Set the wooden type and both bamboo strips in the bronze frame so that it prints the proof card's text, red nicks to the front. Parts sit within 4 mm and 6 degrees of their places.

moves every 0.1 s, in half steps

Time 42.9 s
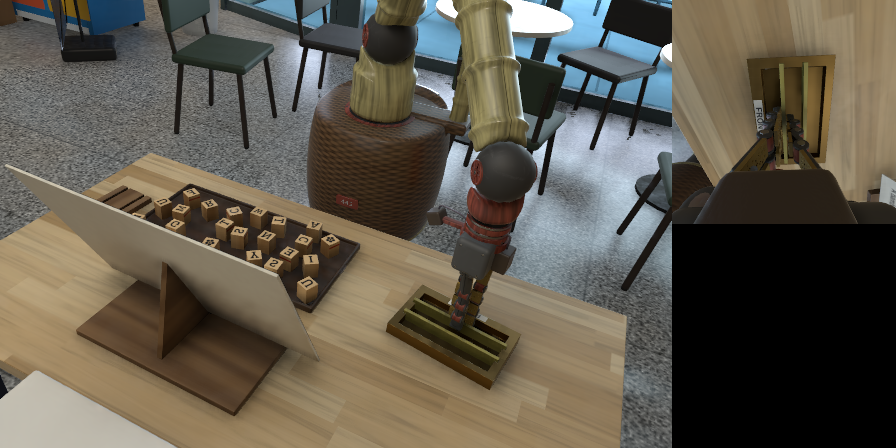C536 R558654407500600500441499419005e546523493

hold
R498498504500500500514
hold
hold
hold
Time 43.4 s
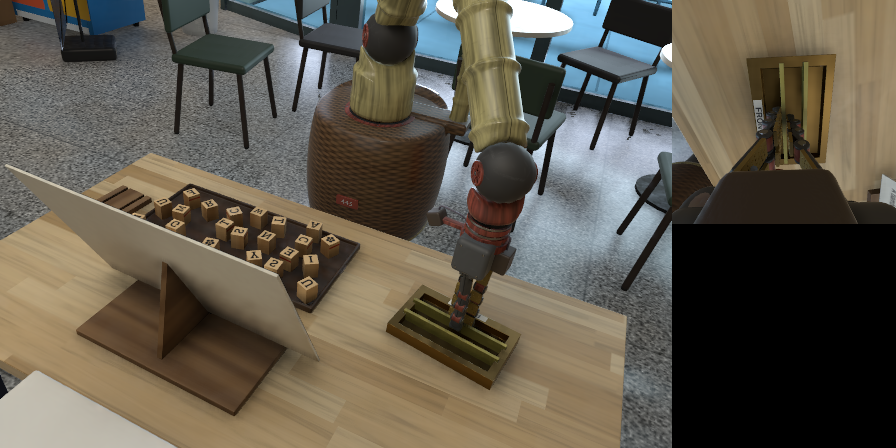C536 R558655407499600500441500419009e546523493

hold
hold
hold
hold
R499482503
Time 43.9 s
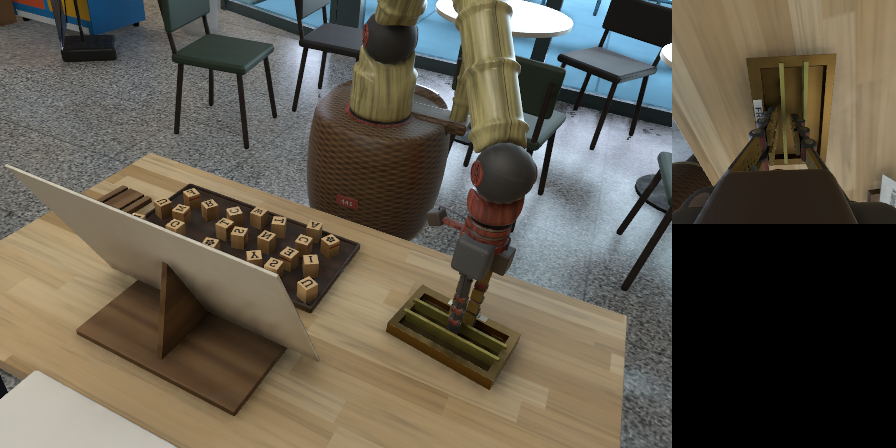C536 R558655407499600500441500419020e546523493

R498466504500502500517
R486452512499512498500
R471448525499526498500
R449446545500546500500
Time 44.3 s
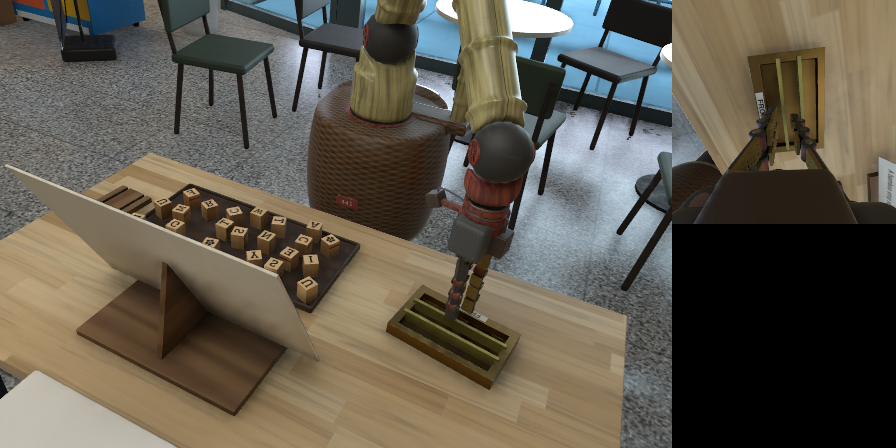C536 R555647410500600499434499425020e544517498

R430450563500566500500
R413458578500584500500
R401466586502594499500
R398476588503598501500
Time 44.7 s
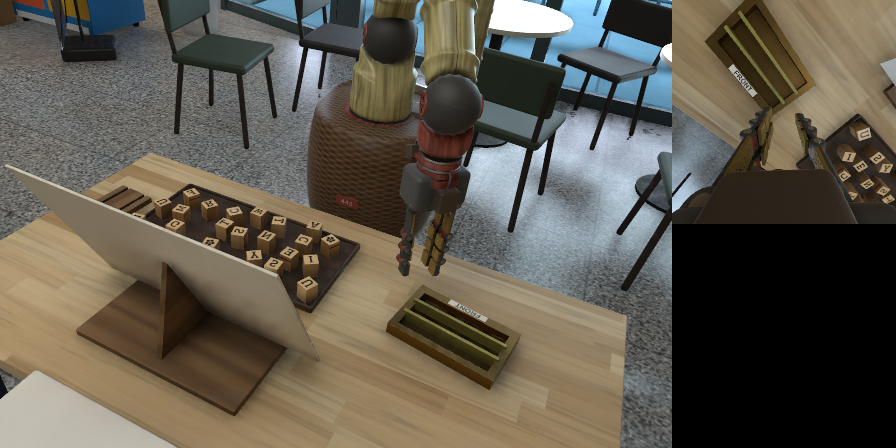C536 R540638423500600499406500466037e535506512

R398484588503598501500
R401494586503594501500
R407502579503586501500
R420512570503576501500
